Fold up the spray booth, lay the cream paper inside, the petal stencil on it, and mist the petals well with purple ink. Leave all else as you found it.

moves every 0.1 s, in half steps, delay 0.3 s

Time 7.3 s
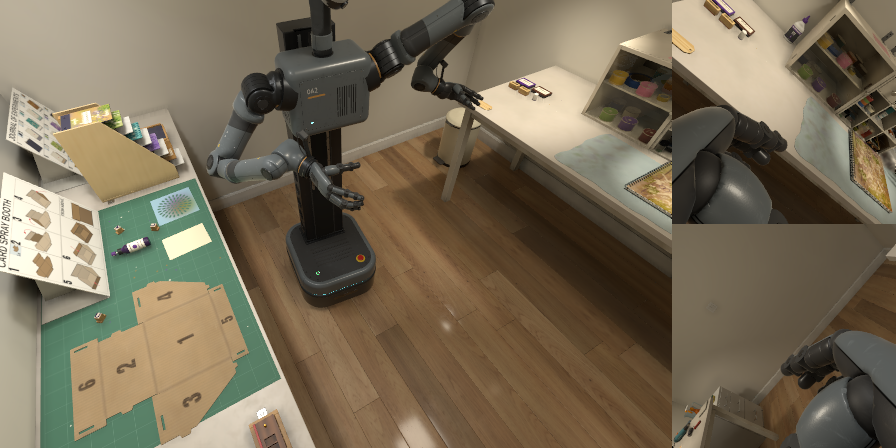C548 R512669435599510508506522403096t517487622i529606623m506607625r482607621e395702493 L626686567572526435443467424096t517513622i529394623m506393625r482393621e596594543

B561502532
B557502529
R500500500 B552502526
B546502523
B539501518
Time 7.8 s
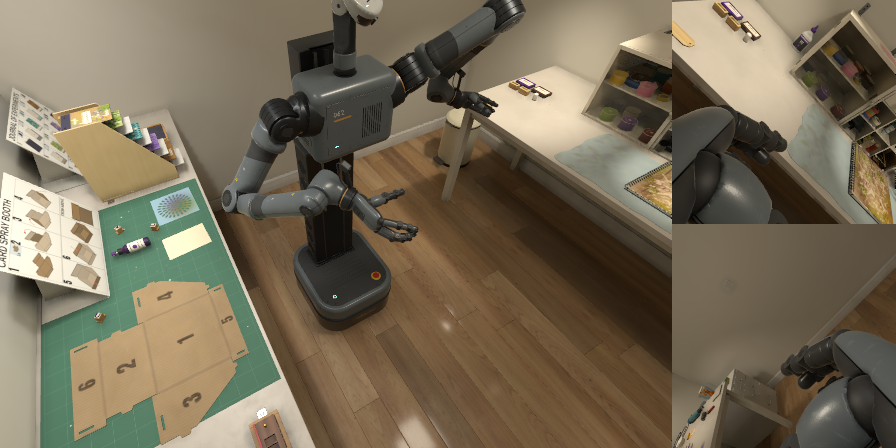C548 R541669409597510520518523404096t517487622i529606623m506607625r482607621e417702453 L638686555579526444453467418096t517513622i529394623m506393625r482393621e611594527

R496496504 L497500504 B533501515
L498500501 B526501512
B519501510
B511501505
B504501501
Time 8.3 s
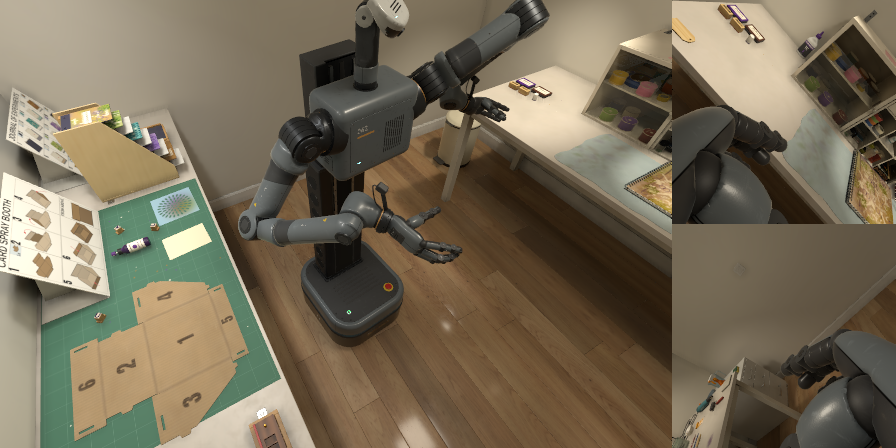C548 R559669395596510528525523406096t517487622i529606623m506607625r482607621e433702430 L646686548583526451459467415096t517513622i529394623m506393625r482393621e621594518

B501501496
B502501491
B503501484
B504500477
R501502497 B505500471
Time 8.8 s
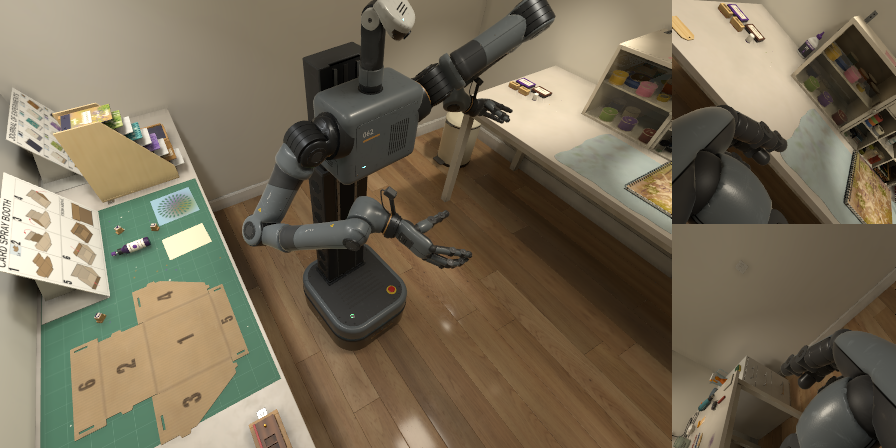C548 R560669393596510527524522406096t517487622i529606624m506607625r482607621e435702427 L647686545583526450459467415096t517513622i529394623m506393625r482393621e623594515

L499498498 B507500465
B508500459
R497500499 B509500452
L501500497 B510500447
R499500498 L501500497 B511500442
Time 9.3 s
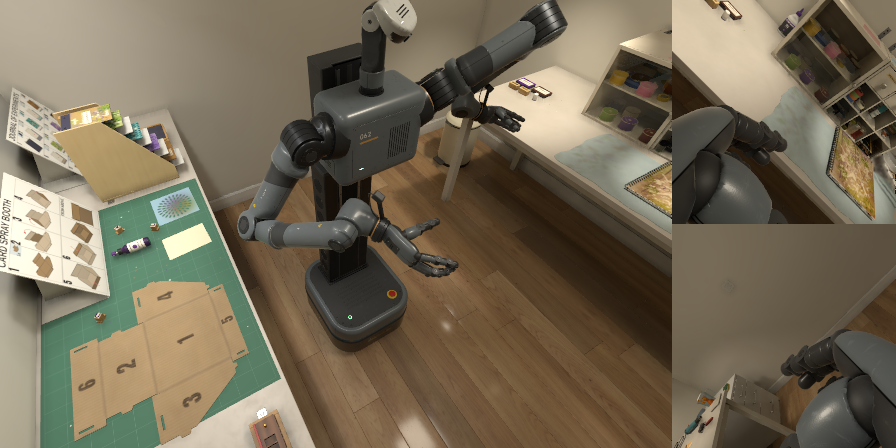C548 R552669386598510518515522404096t517487622i529606623m506607625r482607621e431702432 L653686529578526442451467419096t517513622i529394623m506393625r482393621e625593503

B512500437
B513500432
B514500427
B515499423
L499500498 B515499419
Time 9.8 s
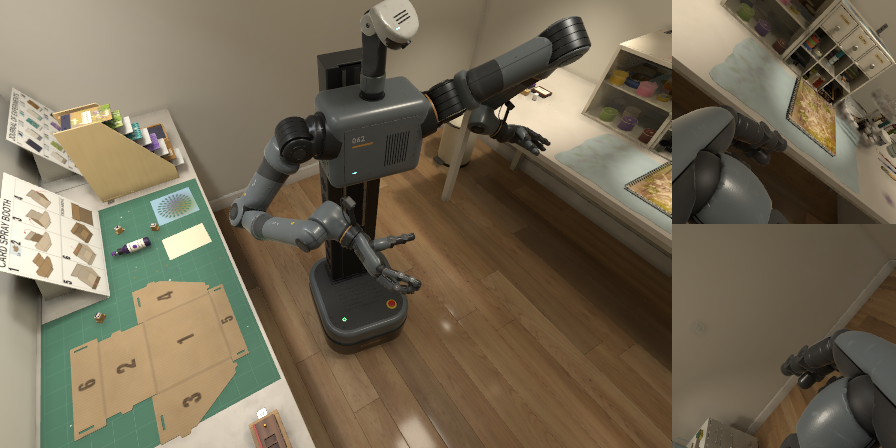C548 R531669374599510497495522403096t517487622i529606623m506607625r482607621e422702443 L660686493564526428436467431096t517513622i529394623m506393625r482393621e627593476

R497500499 B516499416
B516499414
B516499413
B517499411
B518499410
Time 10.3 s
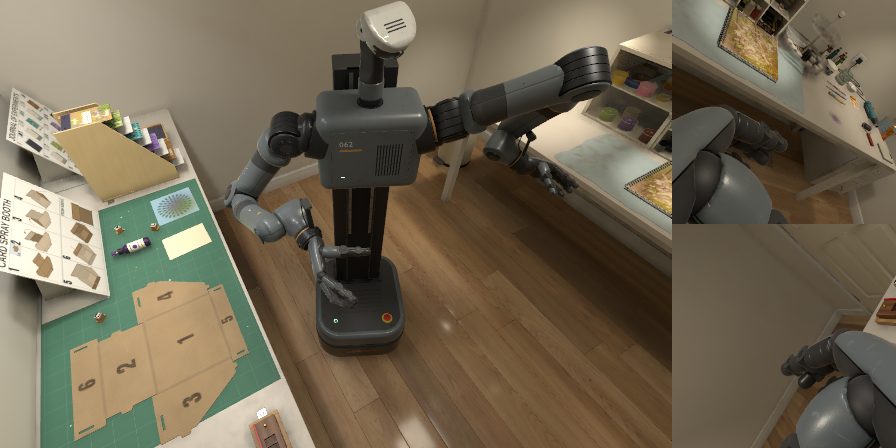C548 R496669365594510467465522409096t517487622i529606623m506607625r482607621e413702467 L655686438539526411417467454096t517513622i529394623m506393625r482393621e617593429

B517499409
B517498409
B517498410
B517498413
B517498415
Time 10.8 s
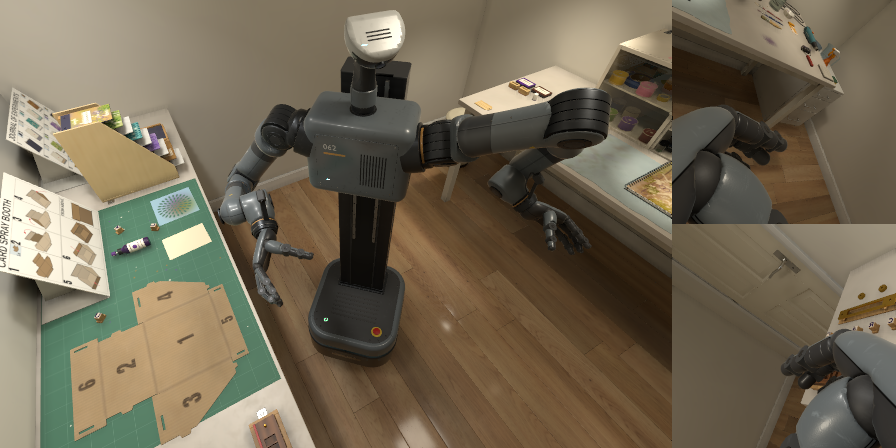C548 R459669368578510439438522425096t517487622i529606623m506607625r482607621e413702490 L633686386508526404407467483096t517513622i529394623m506393625r482393621e594593389

B516499417
B515499421
B515499423
B514499426
B513499431
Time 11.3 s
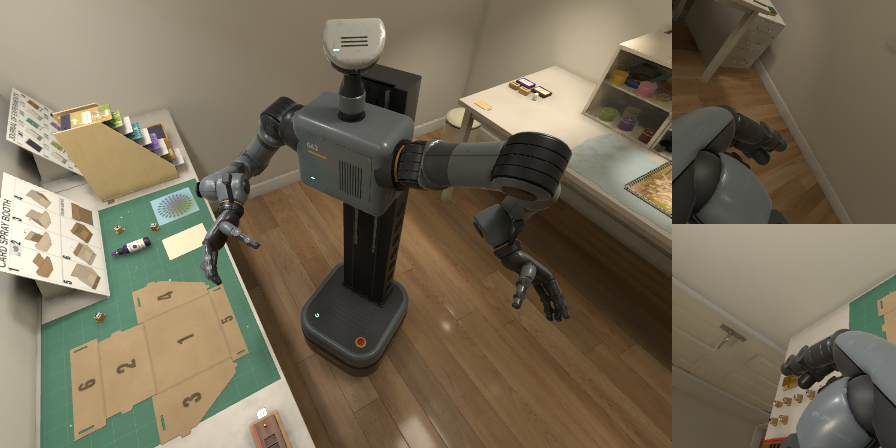C548 R426669381556510418418523447096t517487622i529606623m506607625r482607621e419702512 L597686346479526406406467512096t517513622i529394623m506393625r482393621e561593360

B513499436
B512499441
R502500499 B510499446
B509499451
L504498503 B509499458
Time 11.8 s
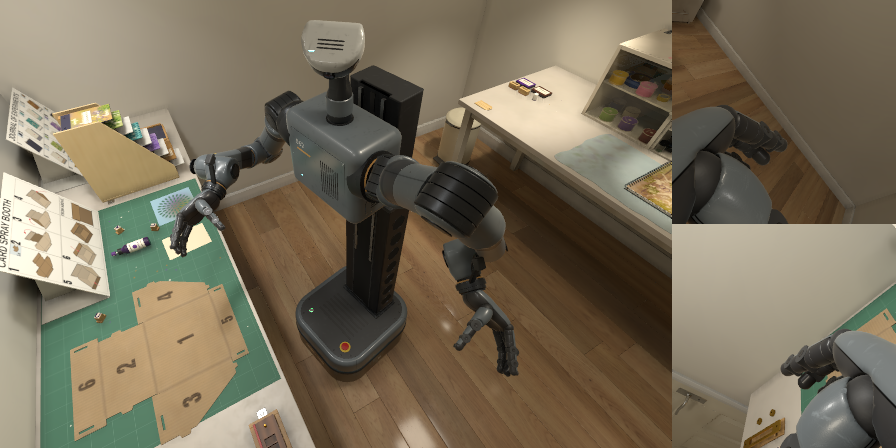C548 R403669399534510406408523469096t517487622i529606623m506607625r482607621e429702527 L560686322456526414412467535096t517513622i529394623m506393625r482393621e529593345

B508499464
B506499470
B505499476
L503500501 B504499483
R502500499 L504500500 B502499490
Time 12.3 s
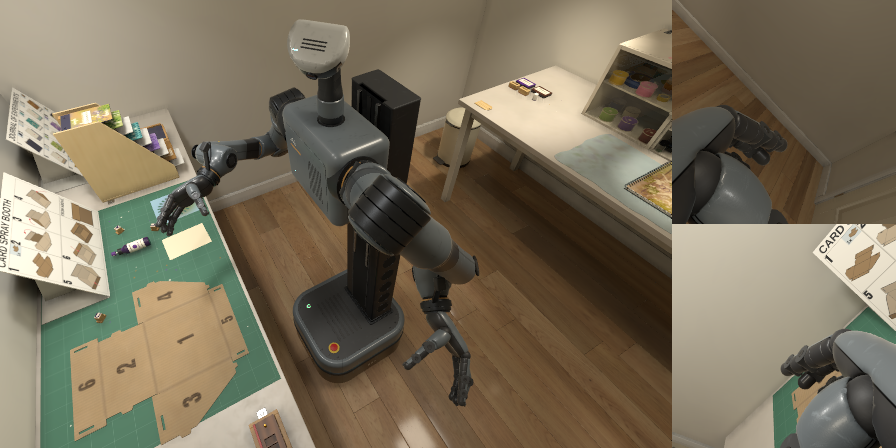C548 R391669413519510402404523484096t517487622i529606623m506607625r482607621e437702535 L535686313443526422419467548096t517513622i529394623m506393625r482393621e508593340

R501500497 L503500501 B501499496
hold
hold
hold
B500500500
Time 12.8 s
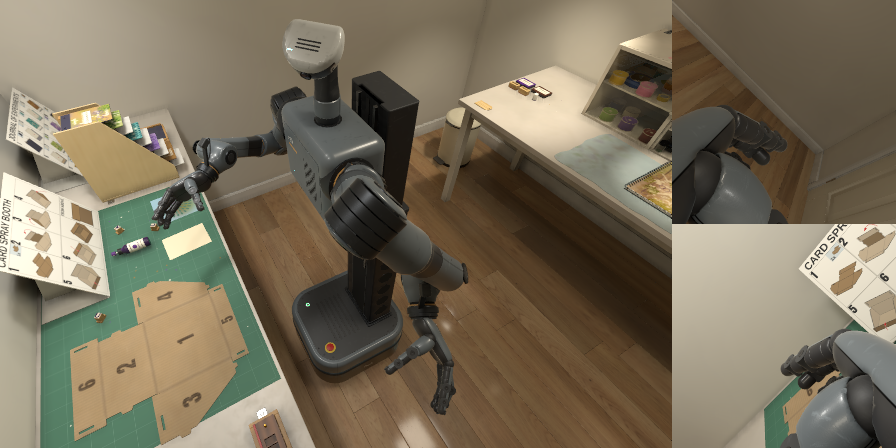C548 R389669416515510402403522488096t517487622i529606623m506607625r482607621e439702537 L529686311440526424421467551096t517513622i529394623m506393625r482393621e502593339

Rm500496500
Rm500476498r501485501
Rm500450481r504457493
Ri500499500m500445457r505438466
Rm500466457r503452449
Rm500487474r501478458
hold
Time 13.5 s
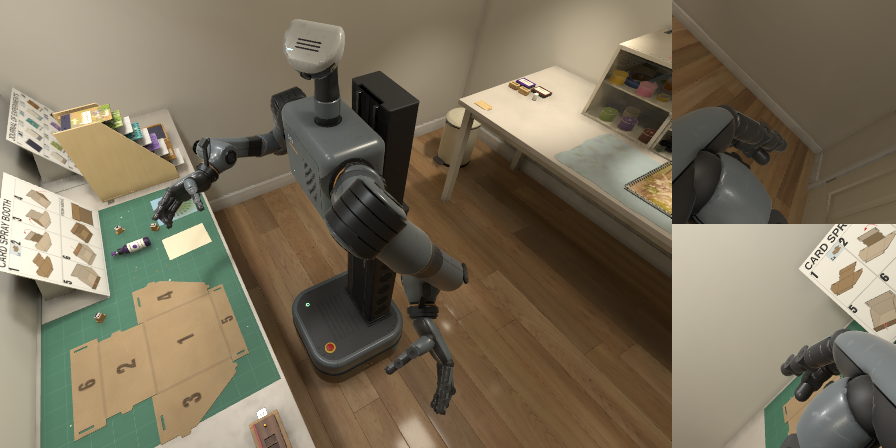C548 R389669416515510402403522488083t517487622i529606624m506567614r485575619e439702537 L529686311440526424421467551096t517513622i529394623m506393625r482393621e502593339

Rm500499495r500500492
Rt500501500i499496501m500500496 L500498500t500499501i500501501m500502500r500502500
R490510507504500498500t500507502i499488502 L504482504499508494500t500493502i499507501m500507500r501507500
R479522515506500495500t500512502i499484499 L509460509499518485500t500489501i499511501m500512500r501512500
R471528523508500494500t500514501i499487496 L509446513500524478500t500486501i499514500m500512500r501512500
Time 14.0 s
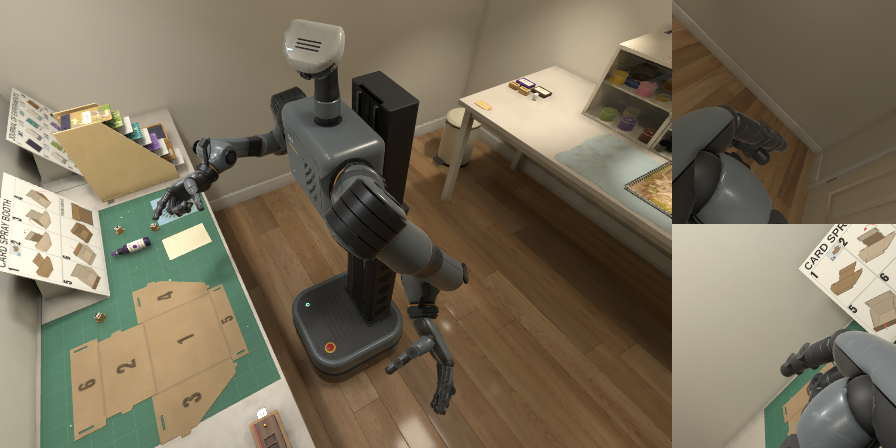C548 R389669416515510402403522488071t517487622i529605624m506544577r487540568e439702537 L529686311440526424421467551096t517513622i529394624m506393625r482393621e502593339

R471528526507500492500i499489489 L506444517502528477500t500488500i499512500m500512500r501512500
R471526526507500492500t500505499i499489486 L505442520504528478500t500488500i499512500m500512500r501512500
R469524527507500492500t500503496i500493491 L505440522506526477500t500494500i499506500m500512500r501511500
R468524530504500491500t500508490i500497495 L500438527508526476500t500494500i500505500m500505500r500505500
R468522530504500489500t500511484i500499498 L497438530510524475500t500496500i500503500m500504500r500504500
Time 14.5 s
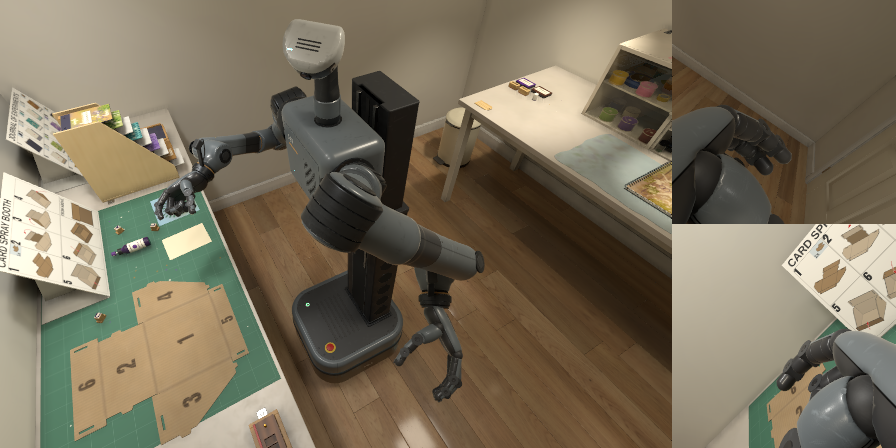C548 R383676421516515402405529489044t517503624i527583617m506544575r487540567e438697542 L530675315432537437428479566069t517496624i527412625m506410625r484410621e490592342

R470520529500500487500t500509489i500500499e505492509 L495436534512522474500t500496500r500502500
R471518531497500486500t500504503i499493498m500500498r500500498e510498506 L491436536513520473500t500496500i500503500e438502532
R472516530496502484500t500499500i500499500m500499500r500501500 L488436538515516472500t499500500i500501500e434496547
R474514529493504481500t500502498i500497499 L486436539517512471500t499500500e431510546
R477514525486504478500t501509494i500494498m500500498r500500498 L482440540517508471500e426534535
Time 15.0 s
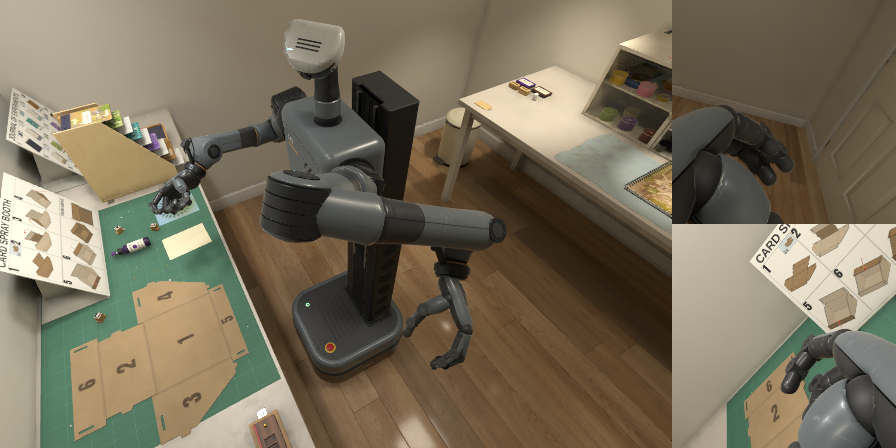C548 R375681429518516403408539490029t517515610i527577609m506544575r487540567e439694546 L530658324432559457440488579052t517488624i527419625m506419625r484419621e472593348

R480514522481504476500t500499496i500502500m500501500r500499500 L479442538516504470500
R484514517477504471500t500498498 L476444532516500465500
R488514513470506468500 L472448530515498463500
R491514509466508463500m500500501 L468454525511494463500
R494514505460510460500r500501500 L464460523508490462500
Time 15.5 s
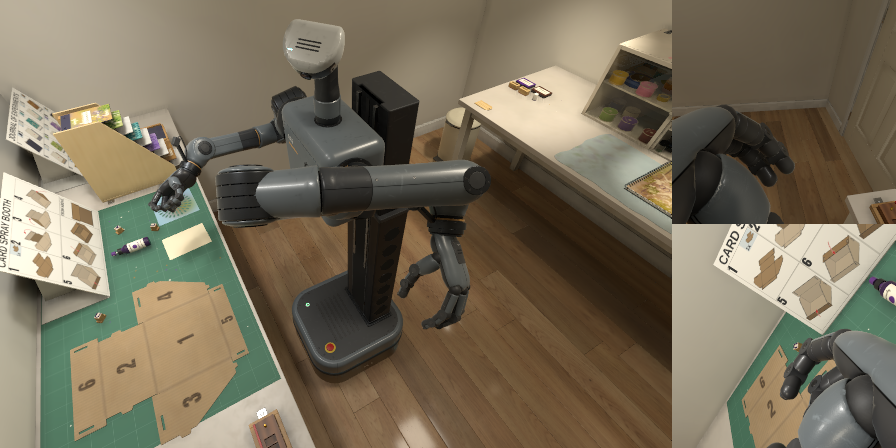C548 R368684436516501401417555487023t518518608i526573608m506544574r487540566e443697545 L526642335450582472443493582051t516487624i527420625m506419625r484419621e451604358

R498514501456510457500 L462466517503486462500e455626523
R498514496452512455500 L459472512501486462500e471638514
R498514492448512450500 L455478505496486462500e488642520
R497514490445512449500 L453484501492488462500e500642527
R495514487446514447500 L450490498488490463500
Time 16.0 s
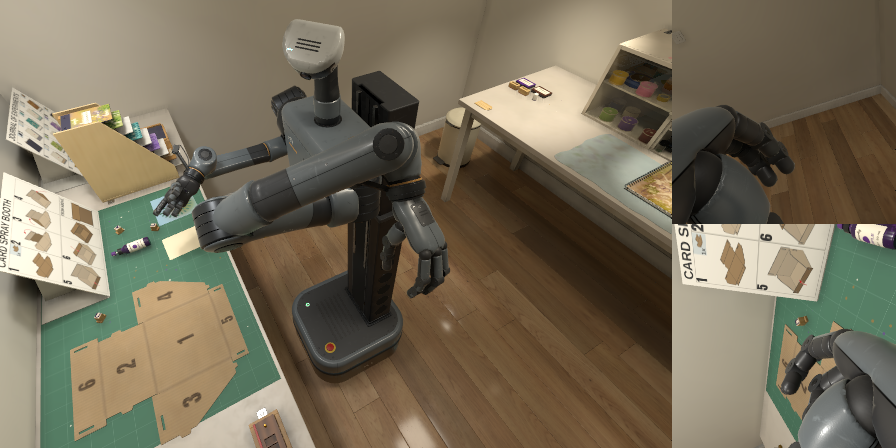C548 R365687438501462408440574468028t517516608i527576609m506544575r487540566e456707534 L517631342486596476435509576051t516487624i527420625m506419625r484419621e437636366

R495512485445514445500 L447494498485492465500
R492514484447512444500e530508467 L444498495481496467500
R491516482450510440500e512500496 L441504494478498471500e562626525
R490520480453508438500e509500491 L436512494475502472500e579620518
R490520480456508439500 L434516493474508475500t501500500e586608524
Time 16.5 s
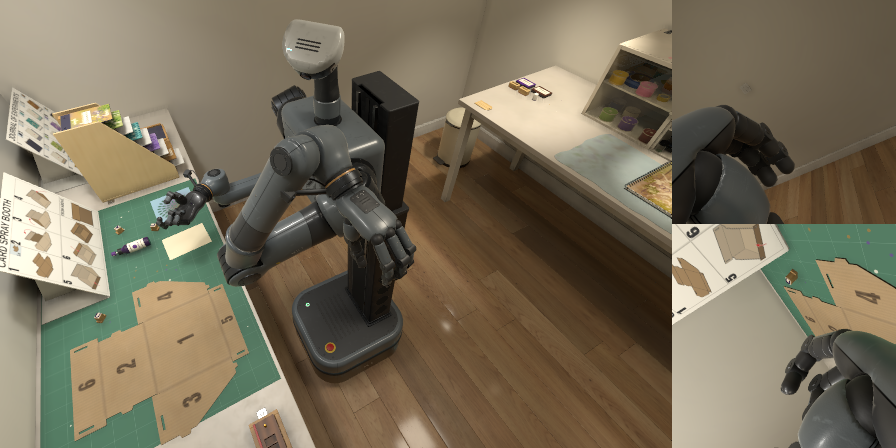C548 R363689437467431435469572438028t517516608i527576609m506544575r487541566e467713519 L506628342520593467435537567051t516487624i527420625m506419625r484419621e440667373

R489520479459506440500 L432524494475514477500e591596530
R489520479460506439500 L430532495476520479500e599584531
R487518482461506441500 L428540496478526480500e604572528
R483518484463508440500 L427544497484530481500e607560525
R481518485467508443500 L428550496488534481500e606546523
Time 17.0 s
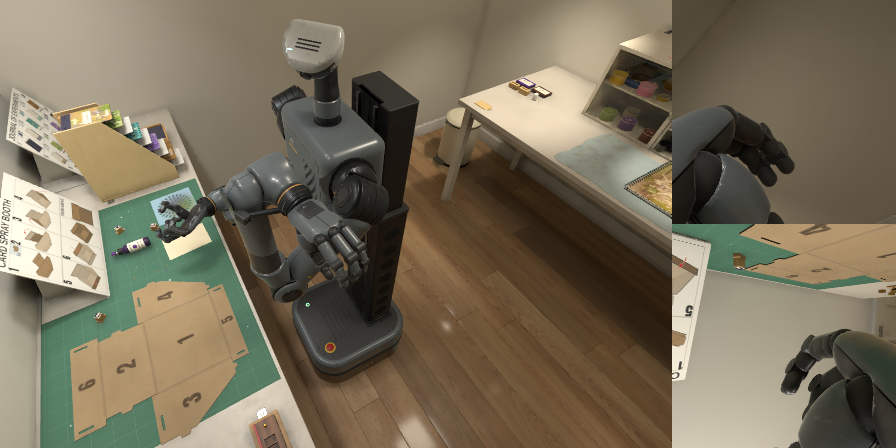C548 R358696432422444472501544410028t517516608i527576609m506544575r487541566e470714513 L488632340541572444454569556051t517487624i527420625m506419625r484419621e467703382

R480516488468508445500 L430556495493536481500
R477516489470510446500 L433560496497540481500
R472514489476510447500 L435560495502542481500
R471516488481510449500 L434560493505544479500e584506484
R470516484485508449500e428500503 L433560491507546479500e574500469
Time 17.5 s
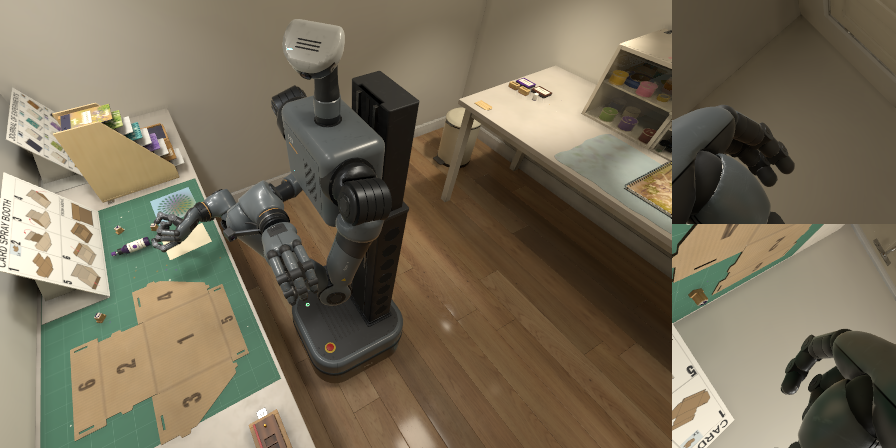C548 R352702429401487491508509401028t517516608i527576609m506544575r487541566e465715509 L468645338533557425485582555051t517487624i527420625m506419625r484419621e495715388

R472518480493506450500e416496507 L433558491512546478500e562498485
R477520480499504449500 L431558492512548480500
R481522480505500453500 L429556498513546482500e541498511
R485522479511496454500 L429556498514546484500e528500515
R488522481516492456500 L428554499514546484500e522498504
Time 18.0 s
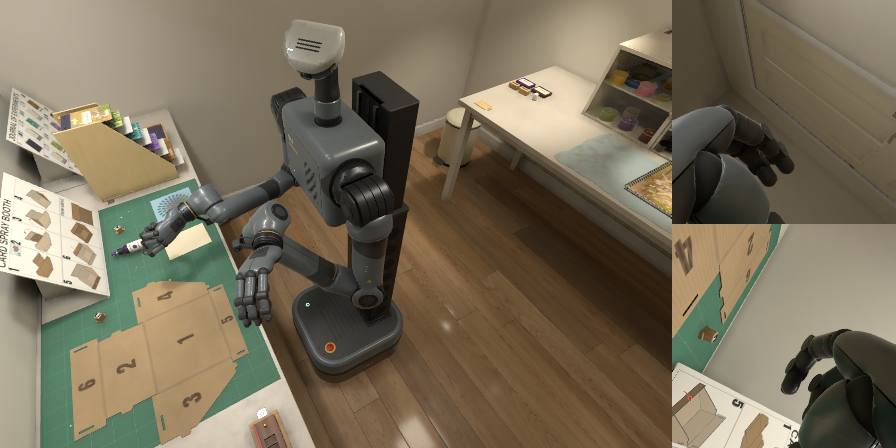C548 R344709425406533498500493400028t517516608i527576609m506544575r487541566e446715509 L449662337512558419525577559051t517487624i527420625m506419625r484419621e514715386

R489522483520490459500 L427556501514546484500
R487524488522488460500 L427558506515544486500
R487522491521486462500 L428560507516542487500
R486520494518486464500 L428562509518540487500
R485520496516486465500 L429564511520538486500
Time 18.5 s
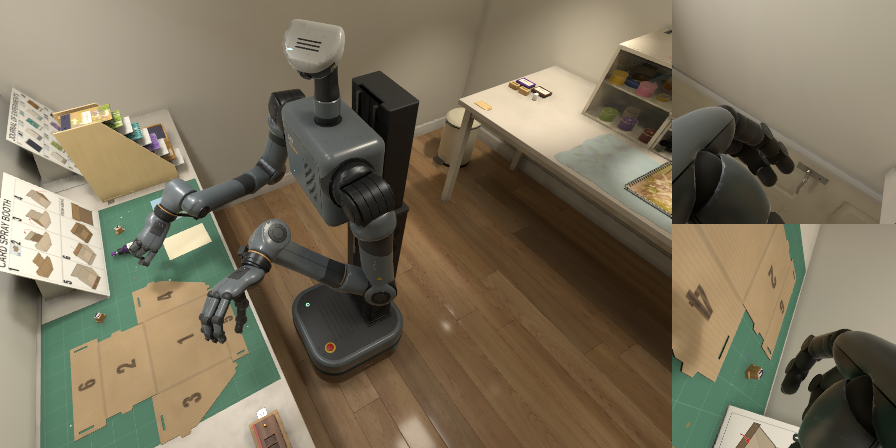C548 R341717420427568500505506400028t517516608i527576609m506544575r487541566e425709505 L429678337489568428560562550051t517487624i527420625m506419625r484419621e519715386

R483520497512488467500 L432564512521536487500
R480520497509488469500 L437564512521534487500
R482520496506488468500 L439562513521532489500
R484518495502490468500 L441560512521530489500e478494466
R487518491498490470500 L445556512521528489500
